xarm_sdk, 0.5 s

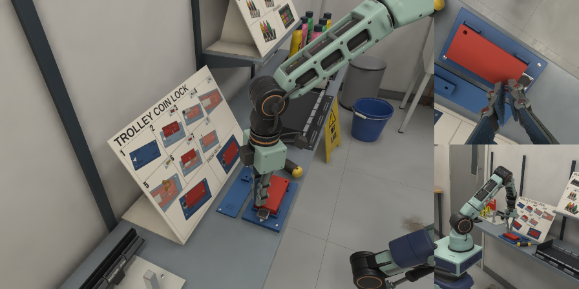R 558 -45 55, 1 0 -100, -46 89 0, 8. Camera 585 472 615, 11 -78 -61, -99 -12 -3
arm.set_servo_cartesian([557.6, -44.6, 54.8, 180.0, 0.4, -152.9])
arm.set_gripper_position(47)

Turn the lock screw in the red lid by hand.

arm.set_servo_cartesian([557.4, -45.6, 53.8, 180.0, 0.4, -152.7])
arm.set_gripper_position(140)
